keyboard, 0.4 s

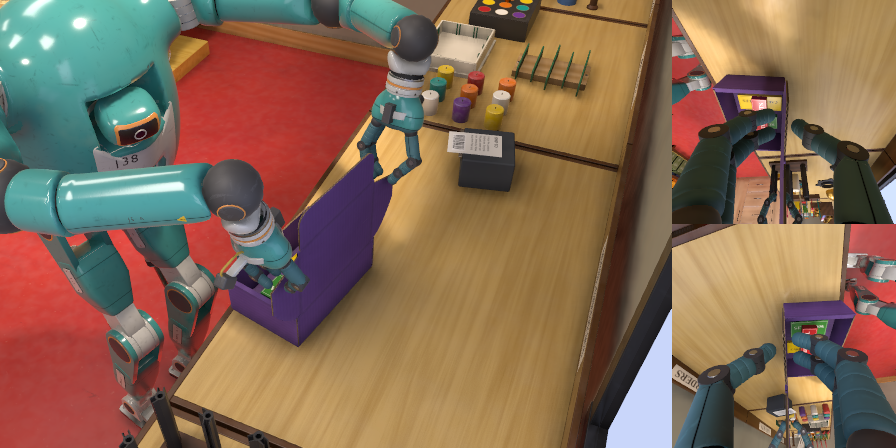R -88 732 663, 16 95 25, -82 -1 57, 17, tips 0 -17 144, 12 17 146, -12 18 145. L 80 727 907, -17 95 -25, 82 0 -58, 17, tips 0 17 144, 12 -18 145, -12 -17 146. Base. Camera 933, 0 68 73, 100 1 0

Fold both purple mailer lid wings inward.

R> d6 f18 w5 z3 thumb 0 -3 2 index 0 2 1 middle 0 1 1 L> a3 f18 s6 thumb 0 2 1 index 0 -2 1 middle 0 -1 1
